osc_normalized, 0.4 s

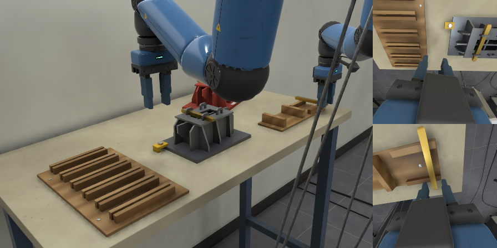R 342 -482 37, 0 0 -100, 0 -100 0, 34. L 451 133 172, 0 0 -100, -17 -99 0, 36. Base. Camera -211 631 438, 70 -62 -37, -68 -74 -4

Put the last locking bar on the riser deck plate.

[0.000, 0.000, 0.000, 0.000, 0.000, 0.000, 1.00, 0.000, 0.000, 0.000, 0.000, 0.000, 0.000, 0.23, 0.000, 0.000, 0.000]
